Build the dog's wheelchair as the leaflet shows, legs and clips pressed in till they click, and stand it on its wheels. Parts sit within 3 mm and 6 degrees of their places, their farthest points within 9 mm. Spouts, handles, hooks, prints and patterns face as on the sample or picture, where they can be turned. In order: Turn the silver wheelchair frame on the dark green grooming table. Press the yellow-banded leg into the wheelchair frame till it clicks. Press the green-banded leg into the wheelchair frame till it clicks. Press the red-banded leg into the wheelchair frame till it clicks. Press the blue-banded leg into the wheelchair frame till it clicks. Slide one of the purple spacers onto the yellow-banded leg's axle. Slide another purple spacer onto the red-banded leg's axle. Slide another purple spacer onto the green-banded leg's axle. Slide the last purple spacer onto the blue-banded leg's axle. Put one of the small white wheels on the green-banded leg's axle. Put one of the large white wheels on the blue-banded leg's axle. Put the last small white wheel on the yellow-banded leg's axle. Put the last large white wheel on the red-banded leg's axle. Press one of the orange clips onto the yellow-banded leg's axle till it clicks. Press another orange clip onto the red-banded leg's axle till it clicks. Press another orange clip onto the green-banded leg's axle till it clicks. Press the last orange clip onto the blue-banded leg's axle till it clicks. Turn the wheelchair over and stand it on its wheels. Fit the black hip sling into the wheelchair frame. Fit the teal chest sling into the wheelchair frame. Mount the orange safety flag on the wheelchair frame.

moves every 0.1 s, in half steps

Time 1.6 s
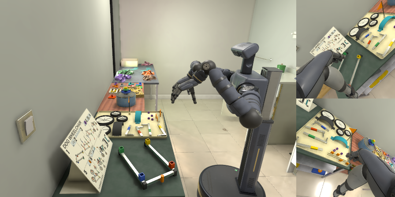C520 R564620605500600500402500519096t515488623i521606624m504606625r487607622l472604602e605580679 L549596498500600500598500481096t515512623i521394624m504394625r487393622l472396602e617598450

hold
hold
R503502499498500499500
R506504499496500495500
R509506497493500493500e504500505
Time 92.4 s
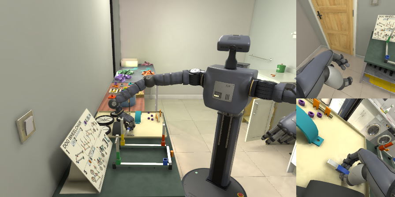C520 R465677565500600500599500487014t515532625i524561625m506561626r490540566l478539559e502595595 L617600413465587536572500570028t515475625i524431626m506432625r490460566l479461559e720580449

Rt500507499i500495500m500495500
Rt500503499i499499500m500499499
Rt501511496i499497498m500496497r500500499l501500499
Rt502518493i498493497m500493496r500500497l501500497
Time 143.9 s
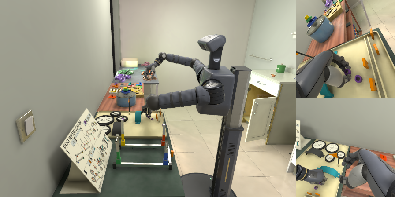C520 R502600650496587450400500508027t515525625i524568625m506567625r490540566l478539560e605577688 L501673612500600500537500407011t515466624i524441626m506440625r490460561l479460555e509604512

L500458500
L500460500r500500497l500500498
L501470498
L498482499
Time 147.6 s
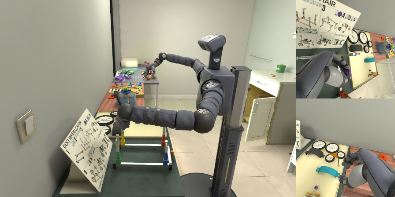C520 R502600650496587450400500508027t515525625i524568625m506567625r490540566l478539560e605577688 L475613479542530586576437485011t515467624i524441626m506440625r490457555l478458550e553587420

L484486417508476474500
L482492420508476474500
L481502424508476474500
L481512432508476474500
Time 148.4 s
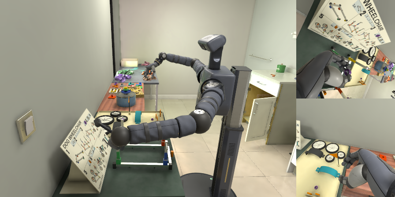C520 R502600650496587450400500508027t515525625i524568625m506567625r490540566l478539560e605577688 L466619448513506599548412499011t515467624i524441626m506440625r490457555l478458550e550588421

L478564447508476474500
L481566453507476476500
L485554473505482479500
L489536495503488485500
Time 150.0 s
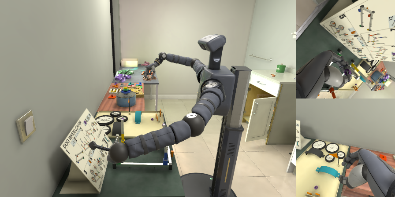C520 R502600650496587450400500508027t515525625i524568625m506567625r490540566l478539560e605577688 L461633446497501600531405502011t515467624i524441626m506440625r490457555l478458550e545594424

L499500519
L500500524
L500500529
L499500533
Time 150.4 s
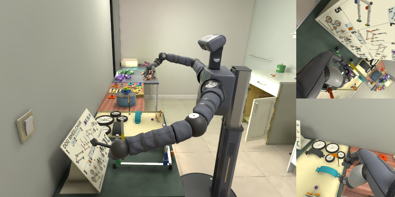C520 R502600650496587450400500508027t515525625i524568625m506567625r490540566l478539560e605577688 L461633452497501600531405502011t516467624i524441626m506441625r490457555l478458550e547593423

L499500533
L501500527
L501500520
hold
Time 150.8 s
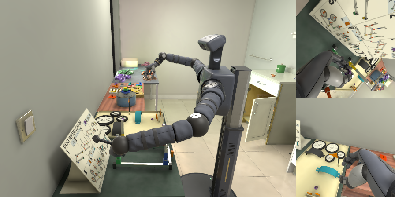C520 R502600650496587450400500508027t515525625i524568625m506567625r490540566l478539560e605577688 L461633458497501600531405502011t516467624i524441626m506441625r490457555l478458550e549593422

hold
L500500500
hold
Lt501491497i499505498m500503499
Lt500497500i500502500m500501500
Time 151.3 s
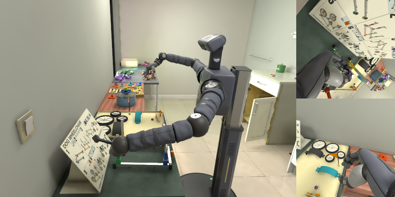C520 R502600650496587450400500508027t515525625i524568625m506567625r490540566l478539560e605577688 L461633458497501600531405502011t516467624i524441626m506440625r490457555l478458550e549593422

Lt500501500i500499500m500499500
Lt500502500i500498500m500498500
L498500499t500503500i500497500m500497500
L500500490t500504500i500496500m500496500
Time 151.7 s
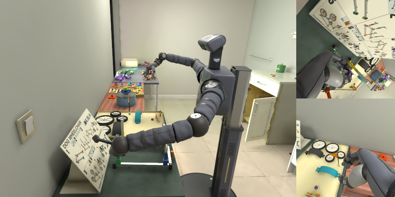C520 R502600650496587450400500508027t515525625i524568625m506567625r490540566l478539560e605577688 L461633457497501600531405502016t515470625i524439626m506438625r490457555l478458550e549593422

L500500478t500505500i500493500m500494500r500502504l500501503
L501500460
L501498445r500502507l501502506
L504490445498502503500r500500504l500501503
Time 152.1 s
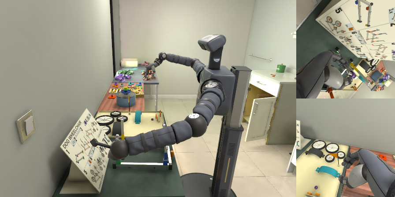C520 R502600650496587450400500508027t515525625i524568625m506567625r490540566l478539560e605577688 L461633449497501600531405502027t515474625i524432626m506433625r490459560l478460554e547594423

L507478454497506505500t500499500i500501500r500500502
L516456477492510509500r500500502l500500502
L526434501485514514500
L535418519483520518500r500500502
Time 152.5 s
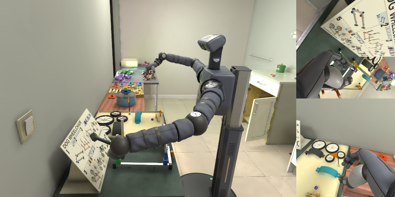C520 R502600650496587450400500508027t515525625i524568625m506567625r490540566l478539560e605577688 L464624443504508600538408506026t515473625i524433626m506432625r490459564l478460557e549590422

L538414533484522520500r500500502l500500502
L537420545483522522500
L537432552483524522500r500501501
L536450561484526523500r500501501l501500501
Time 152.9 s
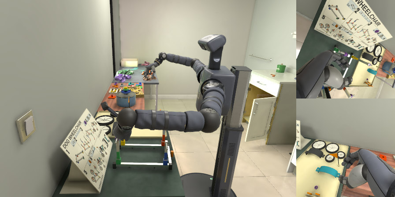C520 R502600650496587450400500508027t515525625i524568625m506567625r490540566l478539560e605577688 L473608453519523595554416510026t515473625i524433626m506432625r490459565l478460559e558585417

L532468570488524525500
L530488581489524524500
L528504587489524524500
L525518595490522525500
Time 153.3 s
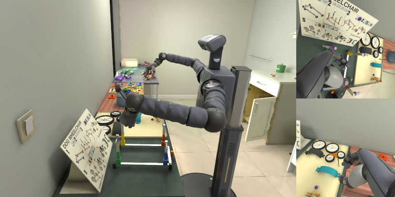C520 R502600650496587450400500508027t515525625i524568625m506567625r490540566l478539560e605577688 L481605470530538588570429506026t515473625i524433626m506432625r490460566l479460560e562584416

L523530598491520523500
L520534598491520523500
L517536599490520522500
L516536601489520524500e469504510
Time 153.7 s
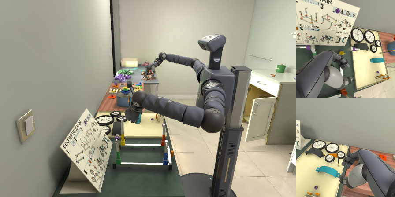C520 R502600650496587450400500508027t515525625i524568625m506567625r490540566l478539560e605577688 L485612492536550579582443499026t515473625i524433626m506432625r490460566l479460560e560585417

L516534601489522524500e458502515
L516530601487522523500
L515528602487522523500
L518528602487524523500
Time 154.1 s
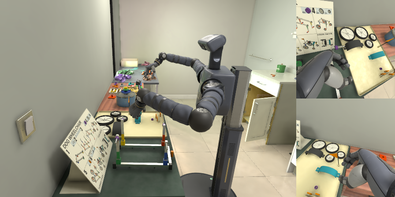C520 R502600650496587450400500508027t515525625i524568625m506567625r490540566l478539560e605577688 L489620514538564567590458489026t515473625i524433626m506432625r490460566l479460560e549587421

L517526599485524521500
L517524596485524521500
L518522594484526523500e430502554
L521524594484526523500e429502565
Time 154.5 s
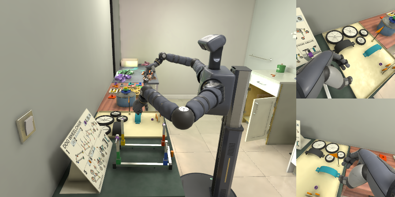C520 R502600650496587450400500508027t515525625i524568625m506567625r490540566l478539560e605577688 L493626535538577551592471474026t515473625i524433626m506432625r490460566l479460560e534589432

L521526594485526521500e432508568
L520532591486526520500
L518534590486526520500
L518536590485526521500
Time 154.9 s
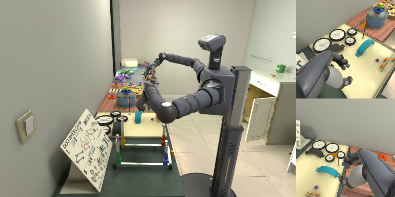C520 R502600650496587450400500508027t515525625i524568625m506567625r490540566l478539560e605577688 L497633555534588534589482458026t515473625i524433626m506432625r490460566l479460560e519591449

L521540590485526521500
L522544588488528521500e459510593
L524548589490528522500
L522552588490528522500
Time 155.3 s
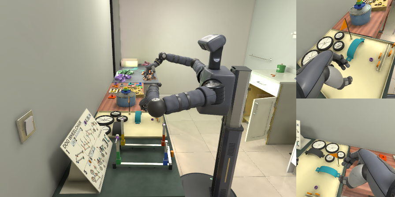C520 R502600650496587450400500508027t515525625i524568625m506567625r490540566l478539560e605577688 L501643575524595518580491441026t515473625i524433626m506432625r490460566l479460560e509594470

L522556588488528521500
L521558587491526520500e488520599
L522558585491526520500e496518599
L521560582491526520500e502520596
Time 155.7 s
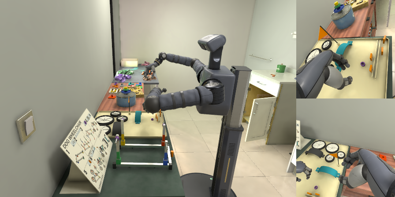C520 R502600650496587450400500508027t515525625i524568625m506567625r490540566l478539560e605577688 L505656594511599506567497426026t515473625i524433626m506432625r490460566l479460560e506599493

L520558577492524519500
L515544556495518514500
L510526536498512511500
L504512515
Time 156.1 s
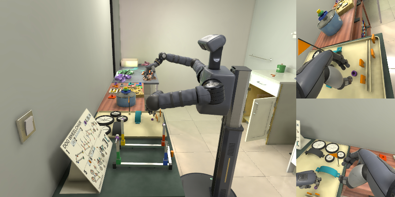C520 R502600650496587450400500508027t515525625i524568625m506567625r490540566l478539560e605577688 L509666607500600500555500417026t515473625i524433626m506432625r490460566l479460560e508603508

hold
hold
hold
L500510500
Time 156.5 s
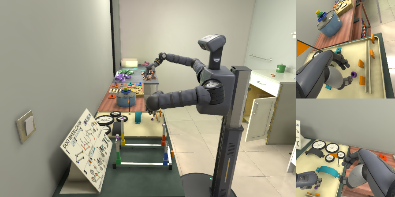C520 R502600650496587450400500508027t515525625i524568625m506567625r490540566l478539560e605577688 L509667608500600500555500417026t515473625i524433626m506432625r490460566l479460560e508603508

L500522500
L500528500
L500530500
L500528500
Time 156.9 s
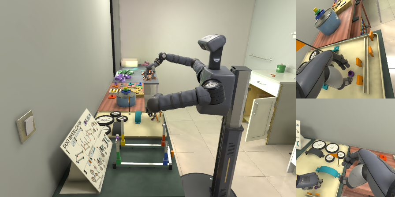C520 R502600650496587450400500508027t515525625i524568625m506567625r490540566l478539560e605577688 L509673608500600500555500417026t515473625i524433626m506432625r490460566l479460560e509607509

L500522500
L500518500
L500514500t500495500i500506500m500504500
L501508498m500505500
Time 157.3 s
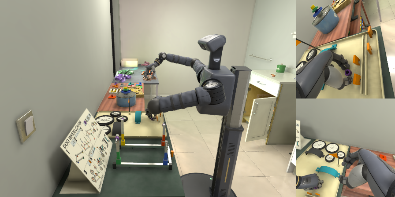C520 R502600650496587450400500508027t515525625i524568625m506567625r490540566l478539560e605577688 L509677608500600500555500417024t515472625i524434626m506433625r490460566l479460560e510610509

Lt500495500i499507500m500505500
Lt500494500i499507500m500505500
Li500507499m500505500
Lt500498499i500503499m500505500
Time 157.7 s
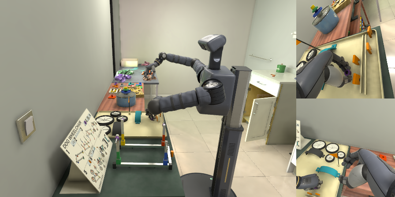C520 R502600650496587450400500508027t515525625i524568625m506567625r490540566l478539560e605577688 L509677608500600500555500417013t515469625i524442626m506439625r490460566l479460560e510610509

L498504499t500496499i500503499m500501500
Lt500491498i499504499m500501499r500500499l500500499
L498502499t501486496i499506498m500503498r500500497l500500497
L498496499t501484496i498507498m500505498e497490501
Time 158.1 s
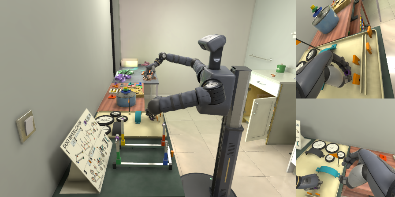C520 R502600650496587450400500508027t515525625i524568625m506567625r490540566l478539560e605577688 L509677608500600500555500417012t515468625i524443626m506440625r490460565l479460559e510610509

L498488499t502486496m500506498r500500497l501500497
L500474500i498508497m500506497r500500497l501499498
L500462500t502488496r500500497l501499498
L501458498r500500497l500500498
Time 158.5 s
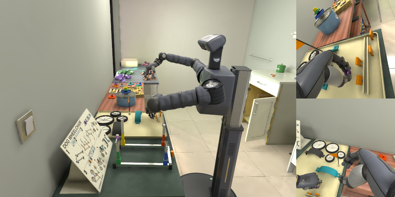C520 R502600650496587450400500508027t515525625i524568625m506567625r490540566l478539560e605577688 L508672608500600500555500417011t515467625i524443626m506440625r490460561l479460555e509606509

L500460500
L500470500t502486496r500500497l500500498
L500482500
L500490500
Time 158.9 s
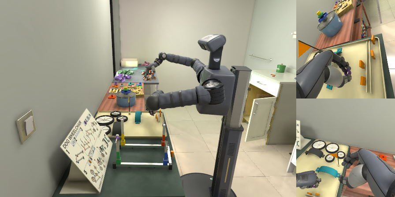C520 R502600650496587450400500508027t515525625i524568625m506567625r490540566l478539560e605577688 L508665608500600500555500417011t515467625i524443626m506440625r491460558l479460553e508603508

Lr499499499l500499498
hold
hold
L503484502502496497500r500499499l500499499
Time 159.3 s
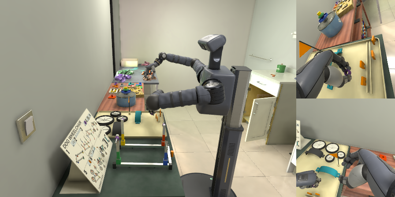C520 R502600650496587450400500508027t515525625i524568625m506567625r490540566l478539560e605577688 L509664608500600500556500417011t515467625i524443626m506440625r490459557l478459551e508602508

L508464506503490492500e497482505
L517438511505484489500e495474507
L523416516507478486500t503486496r500498499e496470509
L521404515510474482500e495466507
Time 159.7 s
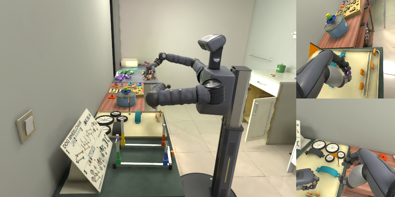C520 R502600650496587450400500508027t515525625i524568625m506567625r490540566l478539560e605577688 L513649611509599506567498426011t515467625i524443626m506441625r490458556l478458551e507597510

L519402511512474482500e497470505
L515404503514474480500e495470494
L508408496515476479500
L502412487517478478500
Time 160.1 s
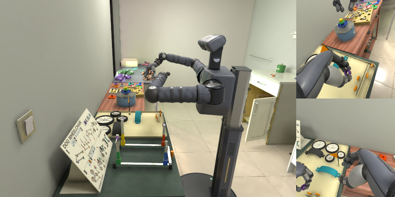C520 R502600650496587450400500508027t515525625i524568625m506567625r490540566l478539560e605577688 L516628612522595520579495439011t515467625i524443626m506441625r490457556l478458551e506591509

L497416479520478477500
L493426471522480479500
L489436463522482479500
L484444455523484477500
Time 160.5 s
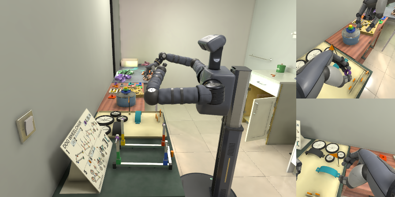C520 R502600650496587450400500508027t515525625i524568625m506567625r490540566l478539560e605577688 L515611605533586540587490451011t515467625i524443626m506441625r490457556l478458551e505590499

L479450449526486476500e502514429
L475458441526486476500e507520415
L474466436526488476500
L471472432527490478500
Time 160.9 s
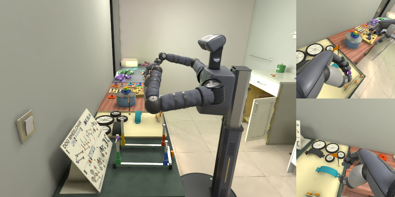C520 R502600650496587450400500508027t515525625i524568625m506567625r490540566l478539560e605577688 L509602593542569560589484457011t515467625i524443626m506441625r490457556l478458551e507595481

L468478427529490476500
L466484421529490476500
L467490417527490478500
L466494411529492479500
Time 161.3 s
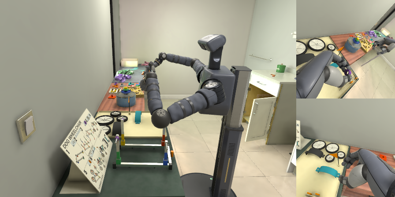C520 R502600650496587450400500508027t515525625i524568625m506567625r490540566l478539560e605577688 L502598575546546576589477460011t515467625i524443626m506441625r490457556l478458551e515605460

L467498407529492479500
L466504404529490479500e573522407
L468508401528490480500e579516413
L469510399527490482500e581520427
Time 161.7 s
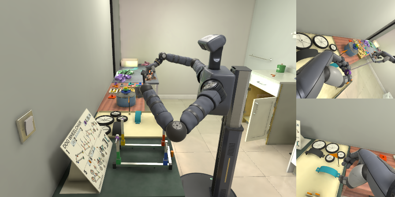C520 R502600650496587450400500508027t515525625i524568625m506567625r490540566l478539560e605577688 L495598554545521587588472461011t515467625i524443626m506441625r490457556l478458551e531610440

L473512404523490484500e575514440
L485508441514494490500
hold
L501498503501500498500
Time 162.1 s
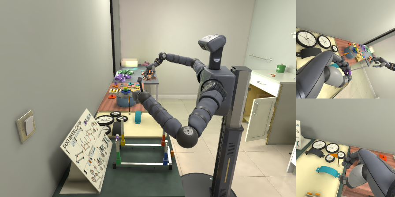C520 R502600650496587450400500508027t515525625i524568625m506567625r490540566l478539560e605577688 L492598543542510590588470462011t515467625i524443626m506441625r490457556l478458551e542612432

hold
L499502494501500498500
L493510454509496494500
L487516413518490488500
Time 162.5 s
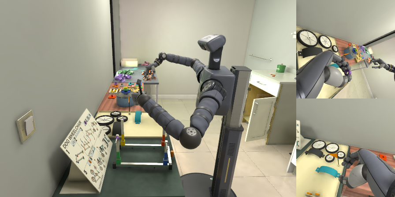C520 R502600650496587450400500508027t515525625i524568625m506567625r490540566l478539560e605577688 L490600537540505591588469463011t515467625i524443626m506441625r490457556l478458551e545613430

L487522394521486487500
L492524395520486489500
L497526401517488490500
L504526406514488490500
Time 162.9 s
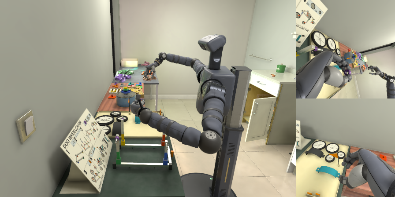C520 R502600650496587450400500508027t515525625i524568625m506567625r490540566l478539560e605577688 L489604514530489595589466468011t515467625i524443626m506441625r490457556l478458551e563611421

L508526411511488491500e572506484
L513528414510488492500e570534500
L516532412507488493500e573560514
L524536408505488493500e577566521
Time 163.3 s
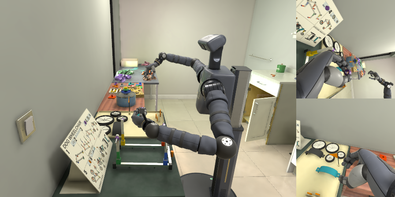C520 R502600650496587450400500508027t515525625i524568625m506567625r490540566l478539560e605577688 L491610495519482596589463475011t515467625i524443626m506441625r490457556l478458551e579617420

L528540405505488493500e576548520
L533542406502488494500e572528515
L539544408499490494500e566518513
L542546410499490494500e560514515
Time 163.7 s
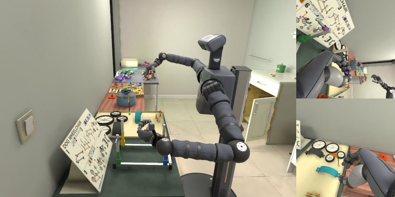C520 R502600650496587450400500508027t515525625i524568625m506567625r490540566l478539560e605577688 L499619474509481598590459483011t515467625i524443626m506441625r490457556l478458551e595624423

L545546412496492495500e556510514
L549546415493492495500e550504512
L552548417492494497500e545502512
L555548419491496499500e538500512
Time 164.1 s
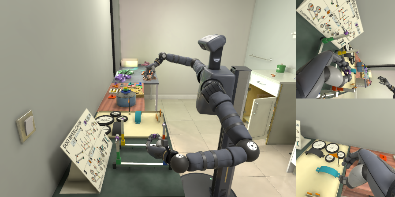C520 R502600650496587450400500508027t515525625i524568625m506567625r490540566l478539560e605577688 L509630455503486599589456491011t515467625i524443626m506441625r490457556l478458551e607625426

L556548422489496498500e532500510
L556548425488496497500e525514517
L553542440489498498500e519518518
L540532467491500499500e515510513
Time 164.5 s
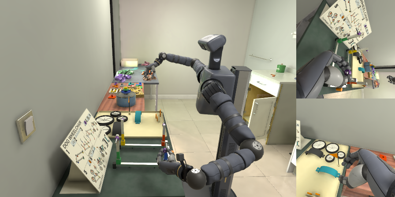C520 R502600650496587450400500508027t515525625i524568625m506567625r490540566l478539560e605577688 L521639440500494600589454497011t515467625i524443626m506441625r490457556l478458551e613626429

L524522492494500498500
L511510515
L503502524
hold
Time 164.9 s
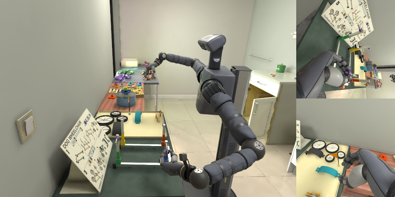C520 R502600650496587450400500508027t515525625i524568625m506567625r490540566l478539560e605577688 L523641443500496600589454498011t515467625i524443626m506441625r490457556l478458551e616627431

hold
hold
L499500504497502501500
L500500510496502499500
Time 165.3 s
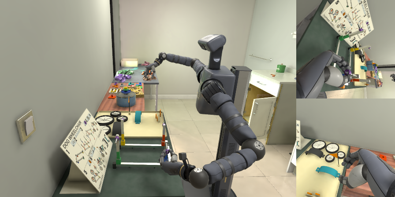C520 R502600650496587450400500508027t515525625i524568625m506567625r490540566l478539560e605577688 L523641443501497600589454498011t515467625i524443626m506441625r490457556l478458551e616627431

L501500513496500499500
L501500513494500501500
L499500516
L499502519
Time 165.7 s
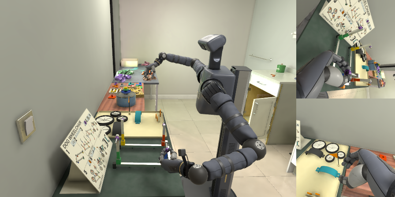C520 R502600650496587450400500508027t515525625i524568625m506567625r490540566l478539560e605577688 L523641447501500600589454499011t516467625i524443626m506441625r490457556l478458551e617627431

L500502524t501486496m500504498
L501500530
L501500534
L500500536
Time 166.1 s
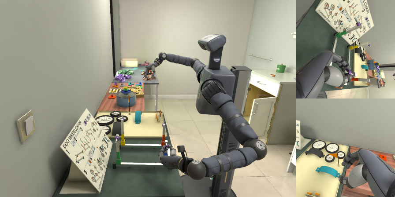C520 R502600650496587450400500508027t515525625i524568625m506567625r490540566l478539560e605577688 L523641453501500600589454499011t515467625i524443626m507441624r490457556l478458551e620628433

L500502529
L501502520t502488497i498507498m499503499e507496500
L500500510t502490497i498506498e504494498
Lt502489497i498507498
